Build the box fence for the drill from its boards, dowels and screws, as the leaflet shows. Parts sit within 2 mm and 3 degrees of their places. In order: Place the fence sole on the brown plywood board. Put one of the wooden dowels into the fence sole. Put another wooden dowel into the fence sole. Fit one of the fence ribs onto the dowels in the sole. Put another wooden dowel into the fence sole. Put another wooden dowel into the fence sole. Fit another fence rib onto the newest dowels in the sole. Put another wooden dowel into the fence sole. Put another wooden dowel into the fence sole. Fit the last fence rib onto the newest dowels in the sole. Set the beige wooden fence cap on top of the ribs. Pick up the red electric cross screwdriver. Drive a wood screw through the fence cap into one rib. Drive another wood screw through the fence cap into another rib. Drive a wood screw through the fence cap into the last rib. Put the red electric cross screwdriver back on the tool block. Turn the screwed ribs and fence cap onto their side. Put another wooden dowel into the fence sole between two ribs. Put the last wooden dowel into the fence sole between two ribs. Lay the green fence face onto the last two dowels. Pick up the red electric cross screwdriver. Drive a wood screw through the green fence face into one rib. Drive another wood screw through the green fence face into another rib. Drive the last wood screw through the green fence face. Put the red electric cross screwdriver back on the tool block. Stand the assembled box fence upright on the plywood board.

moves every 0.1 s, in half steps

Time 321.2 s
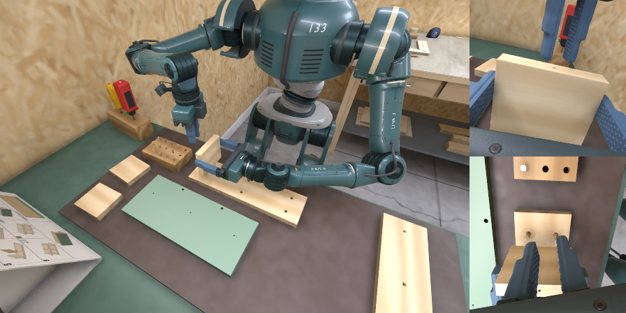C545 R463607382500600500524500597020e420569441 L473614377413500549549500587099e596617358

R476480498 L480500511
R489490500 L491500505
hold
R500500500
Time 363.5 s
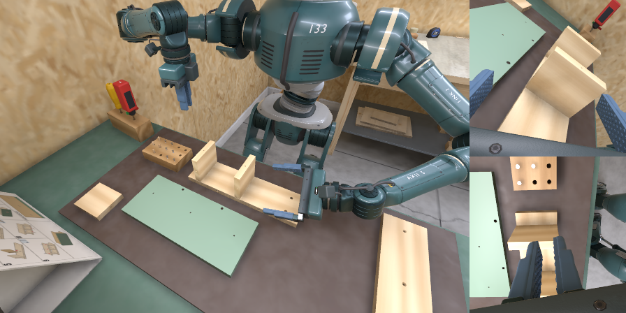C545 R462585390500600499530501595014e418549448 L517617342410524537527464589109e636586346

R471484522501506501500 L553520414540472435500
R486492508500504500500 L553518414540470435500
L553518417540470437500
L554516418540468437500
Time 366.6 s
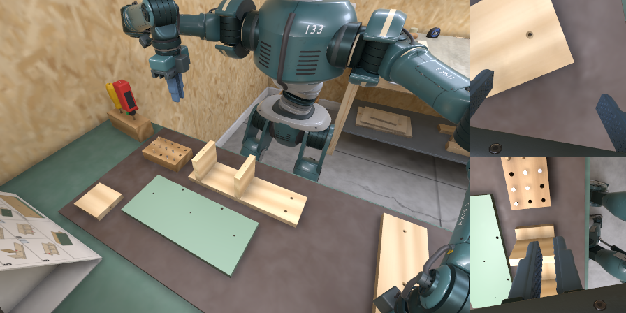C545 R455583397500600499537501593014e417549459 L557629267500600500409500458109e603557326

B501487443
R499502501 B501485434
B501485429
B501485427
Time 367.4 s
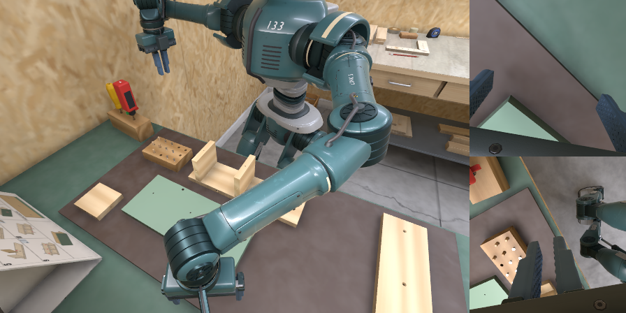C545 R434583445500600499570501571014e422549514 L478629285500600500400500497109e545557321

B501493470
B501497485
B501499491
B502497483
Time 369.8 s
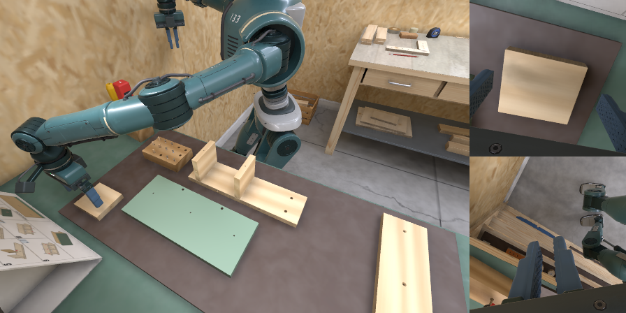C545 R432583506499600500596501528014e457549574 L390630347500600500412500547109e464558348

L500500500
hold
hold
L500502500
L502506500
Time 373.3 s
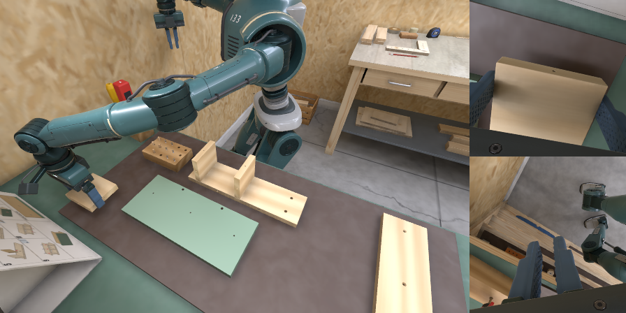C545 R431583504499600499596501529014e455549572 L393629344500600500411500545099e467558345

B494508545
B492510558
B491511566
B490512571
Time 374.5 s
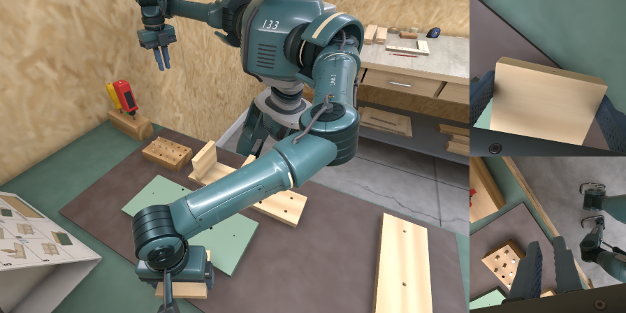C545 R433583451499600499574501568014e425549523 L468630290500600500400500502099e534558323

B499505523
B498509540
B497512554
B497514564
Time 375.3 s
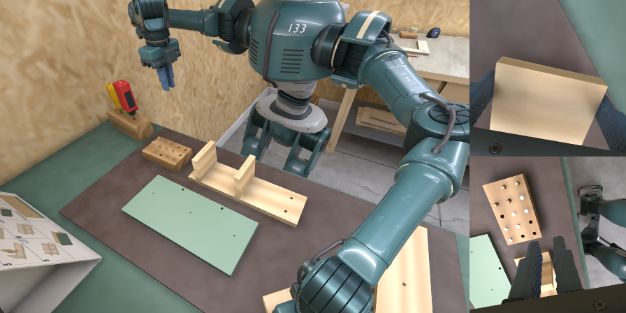C545 R446583412500600499549501587014e416549478 L529630270500600500404500471099e582558322

B497512557
B498510545
B499507531
B500503516
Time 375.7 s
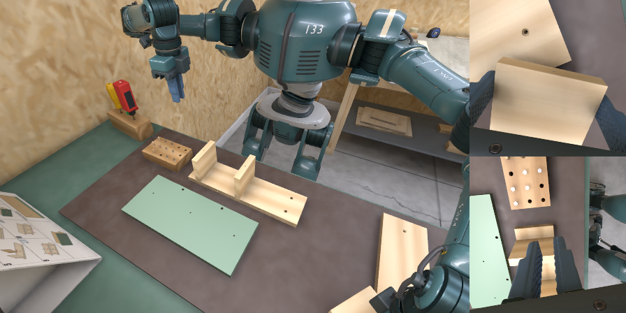C545 R455583397500600499537501593014e417549457 L556630267500600500409500459099e603558326

hold
hold
hold
hold
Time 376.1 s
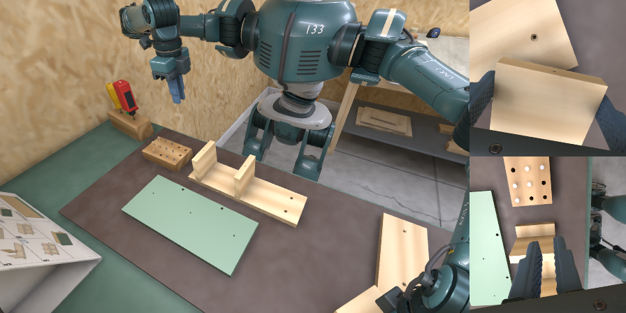C545 R456583396500600499536501593014e417549457 L559630267500600500410500457099e604558326

R492512500500502500506 L500484508500512508500
R477528500 L496470521497524517500
R460552500500504500500 L496472535496540530500
R446572497500508500500 L497484548496554538500
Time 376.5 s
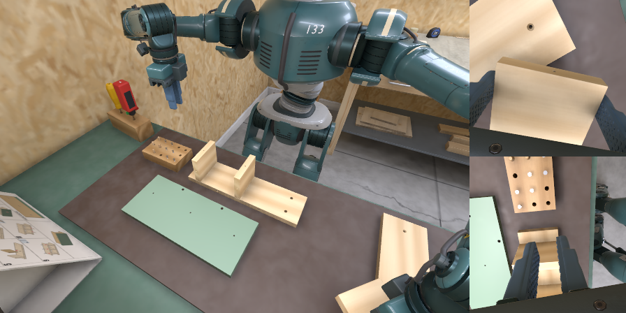C545 R453587396500600499537501593020e416551460 L558626270492600499405492469099e614557328

R435586497500510500500 L497490554497560542500
R429590497500510500500 L496488555496562544500
R428592498500508500500 L494488557496562544500
R429592497499508501500 L497488559496562544500
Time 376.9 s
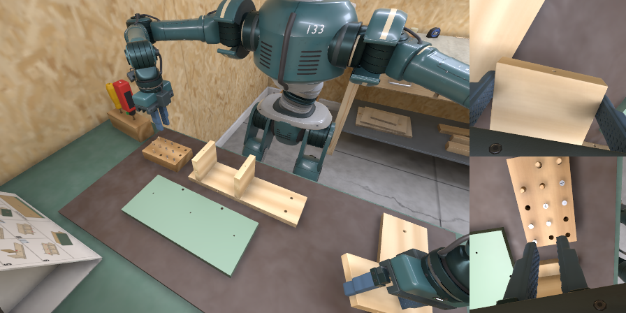C545 R437608395500600500543500590020e417558467 L558623283459591507411459517099e630560335

R436582498499508501500 L498488558496562544500
R448568498499508501500 L501486558493562544500
R463546497 L498486558489558545500
R477528497 L500486557484552547500
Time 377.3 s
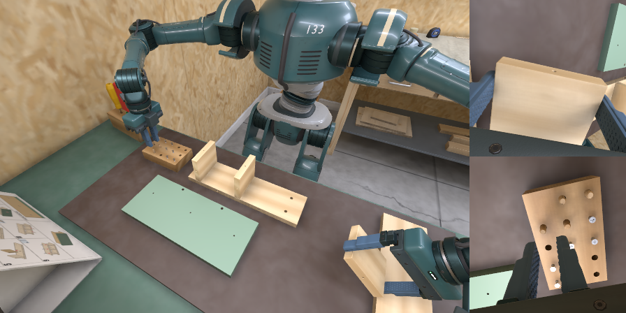C545 R426623394500600499548501588020e417562469 L557620296439575526444437553099e637564340

R490514499501502501500 L501486555477542551500
L500486554470536555500
L501484552464530558500
L501482552463528559500
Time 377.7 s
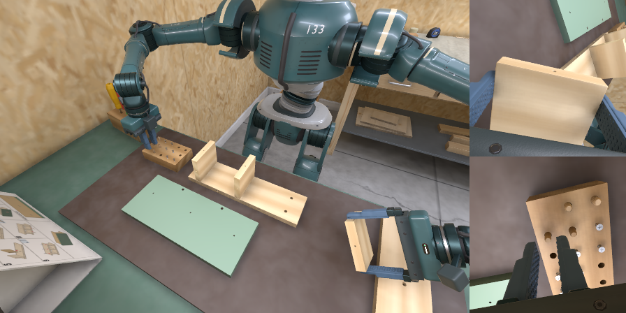C545 R424625394500600500549500587020e417562468 L557618306424557531483435574099e645566347

L501482552462526561500
L501482552463526562500
L501482555463526562500
L504482555463526559500
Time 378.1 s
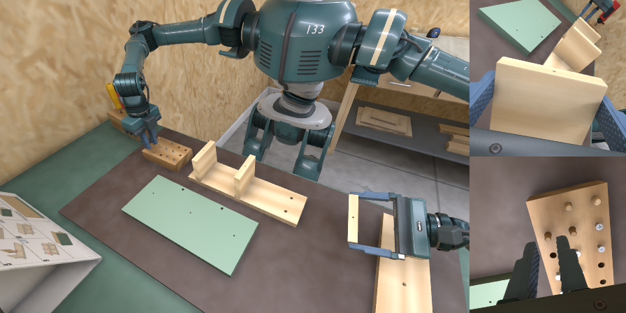C545 R424624394499600500549500587020e417562468 L558614317411528535522459589099e650567352

L505484551466524554500
L506486542470520547500
L504490530480516534500e492510494
L503494520487510521500
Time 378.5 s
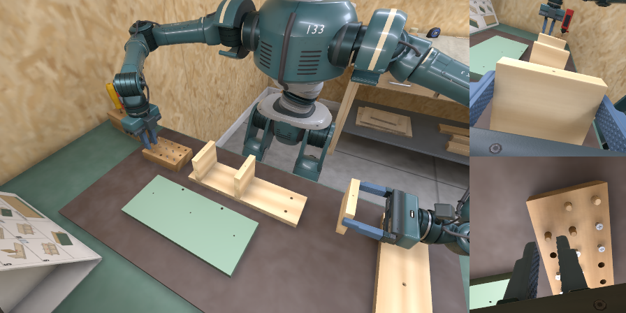C545 R424624394499600500549500587020e417562468 L559610328412502547546495588099e649570352

hold
hold
hold
R500504500
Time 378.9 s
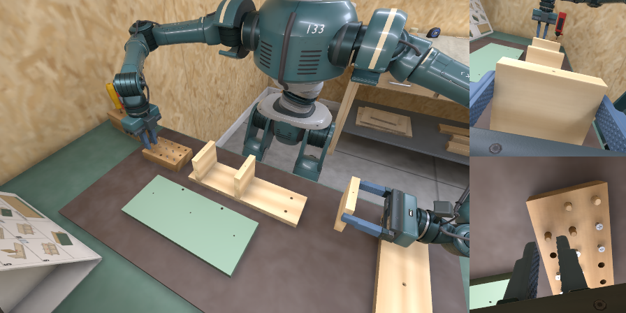C545 R424624394499600500549500587020e417562468 L559610329412500548548499588099e649571352

R500508500
R500520500
R501528501499500499500
R501530501
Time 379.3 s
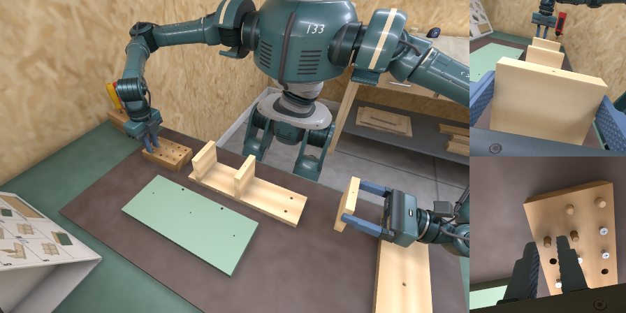C545 R425629394500600500549500587020e417563468 L559610329412500548548499588099e649571352

R499524501
R500514500
hold
hold
R500500500500500500480
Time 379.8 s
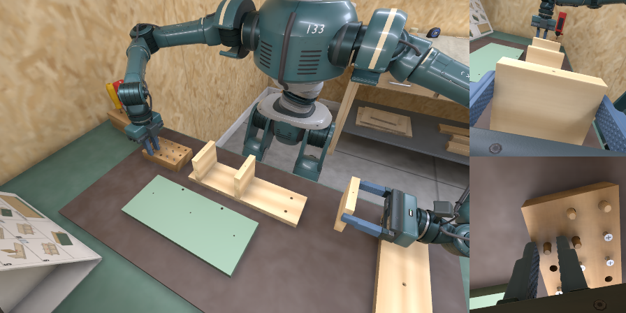C545 R425632394500600499549500587020e417564468 L559610329412500548548499588099e649571352

hold
hold
hold
hold
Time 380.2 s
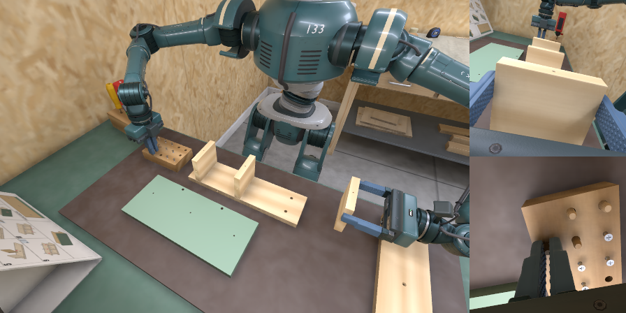C545 R425632394500600499549500587006e417564468 L559610329412500548548499588099e649571352

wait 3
R500494500
R500486500
R500474500
R500462500e499484501
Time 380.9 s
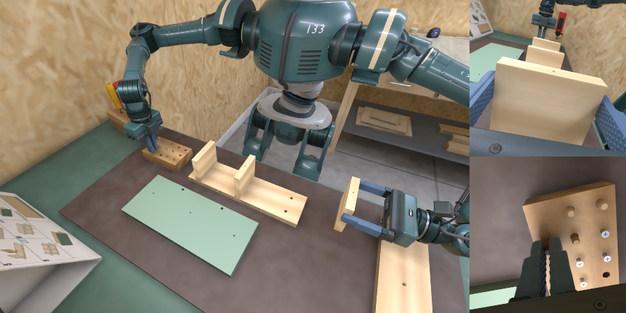C545 R425630394500600499549500587006e417564468 L559610329412500548548499588099e649571352

R500448500e499480501
R503436497e499482501
R514426492500498500500e497480494
R530424482
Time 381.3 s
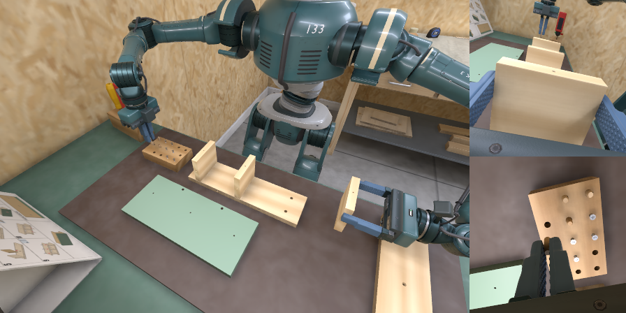C545 R426616393500600499548501587006e417559468 L559610329412500548548499588099e649571352

R551438472501494501500
R569458462501492501500 L500498500
R588478452500492500500
R601492445501490499500
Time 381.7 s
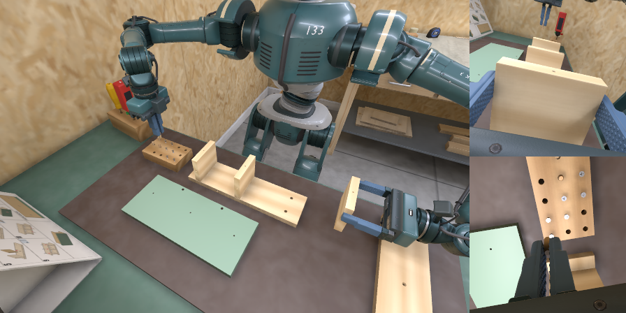C545 R440606386499600499544501590006e416557457 L559610329412500548548499588099e649571352

R606500442501490499500
R606502442499490499500
R606500442499488499500
R606500442499488499500e537498398
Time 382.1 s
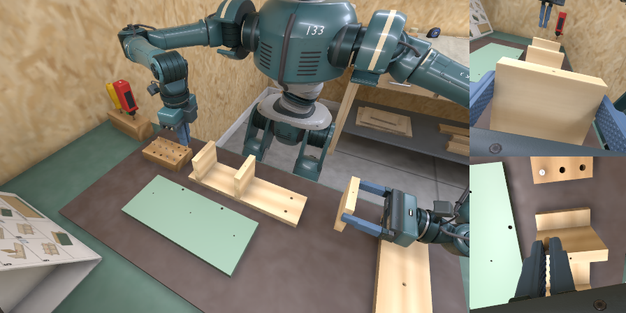C545 R463606373500600500537500593006e421558435 L559610329412500548548499588099e649571352

R606500442500490500500e546494398
R606500442500490500500e554494401
R606500442499490499500
R606498442499490499500
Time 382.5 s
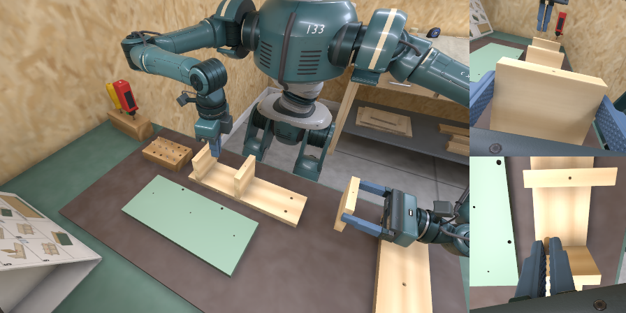C545 R483606363500600500530500595006e433557413 L559610329412500548548499588099e649571352

R606500442499490499500
R605500441499488501500
R605500441499488501500
R605500444497490500500
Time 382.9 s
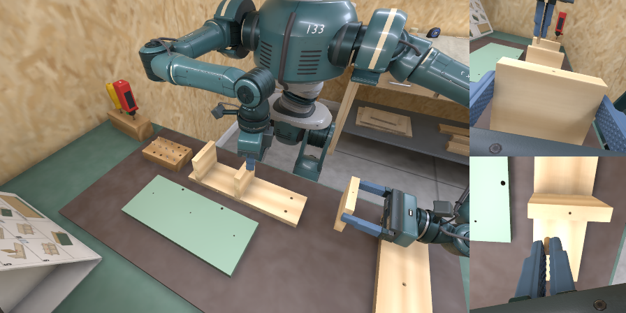C545 R505606350499600500523500597006e451557396 L559610329412500548548499588099e649571352

R595510448499490499500
R584524454499492499500
R565546463499494499500
R547564473499494499500
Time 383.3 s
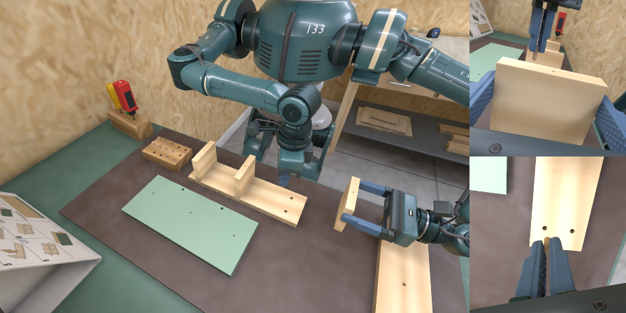C545 R526611339500600500516500599006e470559387 L559610329412500548548499588099e649571352

R527576485
R510576493
R501560499
R500538500
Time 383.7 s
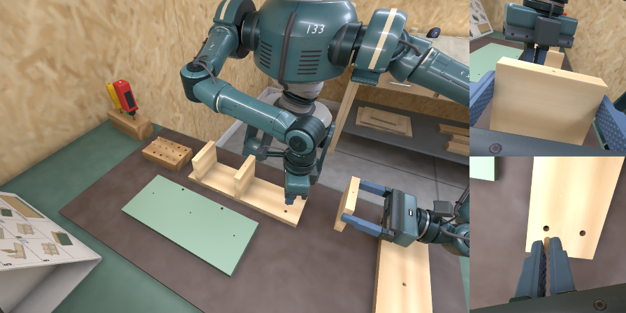C545 R530626337500600500514500599006e474566387 L559610329412500548548499588099e649571352

R500518500
hold
hold
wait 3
R499502499
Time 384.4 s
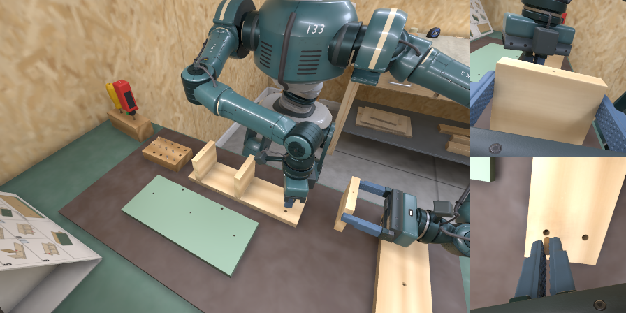C545 R530628337500600500514500599006e475567387 L559610329412500548548499588099e649571352

R499506499
R499510499
R499512499499502501500
R500512500
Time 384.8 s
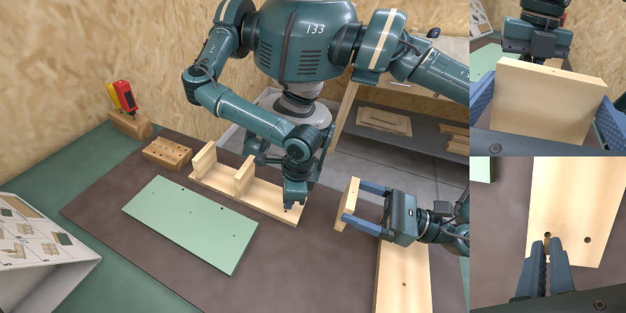C545 R530630336500600500515500599006e475568387 L559610329412500548548499588099e649571352

R500514500
R500514500
R500516500
R500518500500502500500
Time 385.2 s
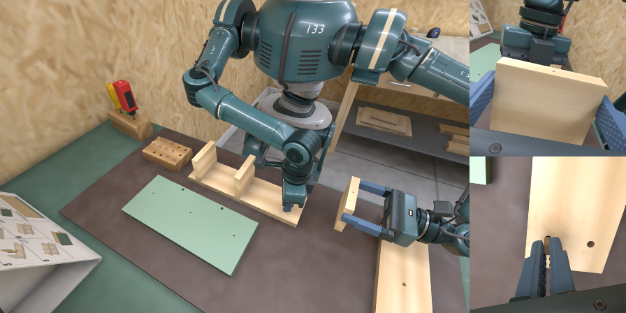C545 R530633336500600499515501599006e475570387 L559610329412500548548499588099e649571352

R500522500
R500526500500502500500
R500528500500502500500
R500530500
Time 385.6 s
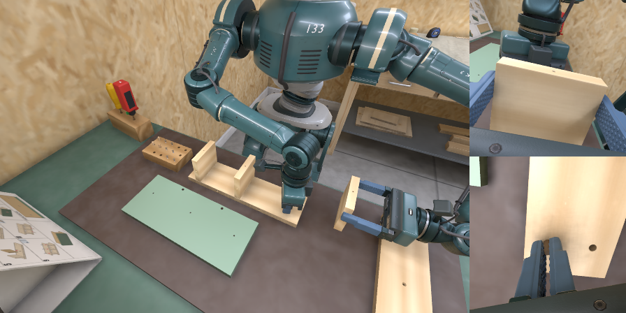C545 R530635336500600499517501599006e476571387 L559610329412500548548500588099e649571352

R500526500500502500500
hold
hold
R500514500501500499514
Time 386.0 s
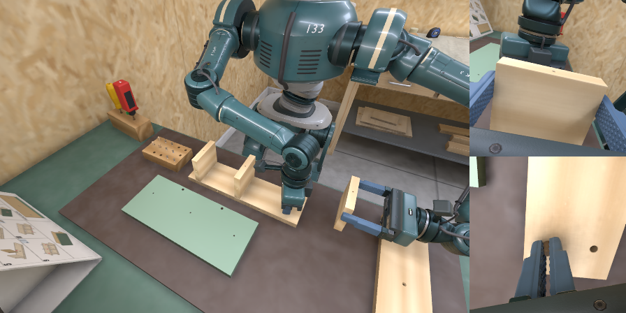C545 R530636336500600499517501598006e476571387 L559610329412500548548500588099e649571352

R500506500
R499494499500500500500
R499490501
R500494500
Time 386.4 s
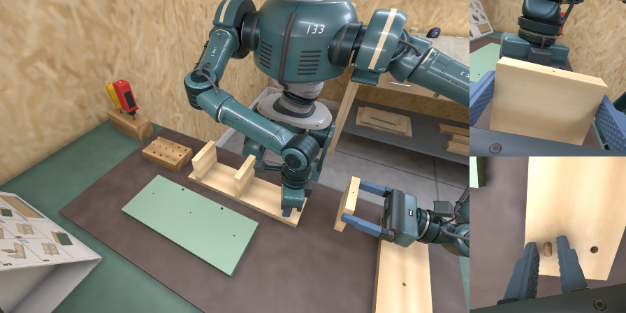C545 R530636336500600500517500598020e475571387 L559610329412500548548499588099e649571352

R500494500
R500478500500498500500
R500456500500496500500
R496430501
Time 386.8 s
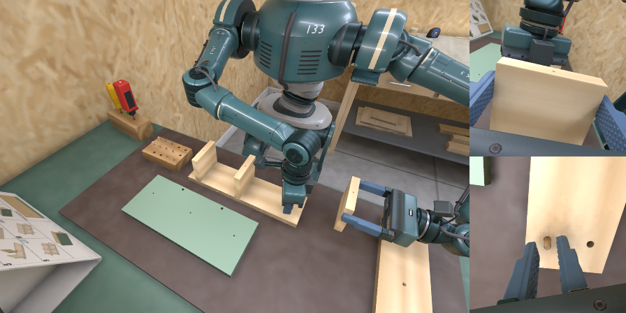C545 R530631336500600499516501599020e475569387 L559610329412500548548499588099e649571352

R489414506
R476416515500502500500
R460432525500504500500
R438452539500506500500
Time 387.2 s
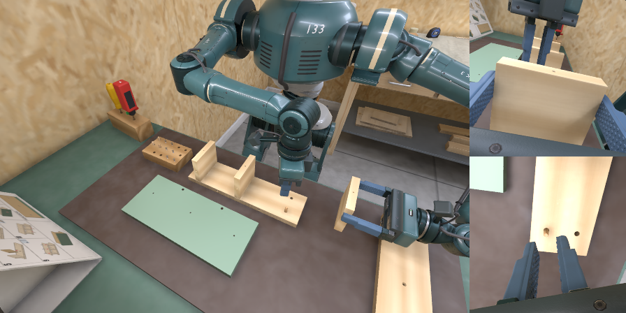C545 R525614340500600499517501599020e467560388 L559610329412500548548499588099e649571352

R421472551501508501500
R408488558503510500500
R401498562503510500500
R397502566501510499500
